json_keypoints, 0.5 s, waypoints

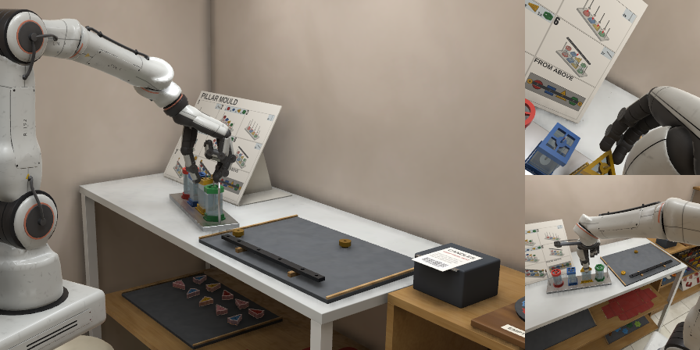R 594 -90 912, 0 -3 -100, 79 -62 2, 32, tips 21 36 177, 34 92 178, 9 85 178, -14 59 85, -30 58 77. Base. Camera -880 -1125 1350, 84 49 -24, 51 -86 0
{"arm": {"points": [594.0, -85.8, 1032.3, 574.1, -73.6, 911.8, 614.9, -105.5, 912.9], "thumb": [21.0, 35.6, 177.0], "index": [34.3, 92.2, 178.2], "middle": [8.7, 85.4, 178.4], "ring": [-14.3, 59.1, 85.3], "little": [-30.4, 57.6, 76.8]}, "base": [0.0, 0.0, 0.000]}

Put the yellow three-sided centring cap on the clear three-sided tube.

{"arm": {"points": [592.5, -94.1, 1026.2, 579.1, -80.1, 906.4, 608.2, -102.8, 906.2], "thumb": [22.0, 41.6, 176.1], "index": [33.0, 90.1, 177.7], "middle": [8.7, 83.0, 177.3], "ring": [-14.4, 59.3, 85.5], "little": [-30.4, 57.6, 77.8]}, "base": [0.1, -0.6, 0.000]}
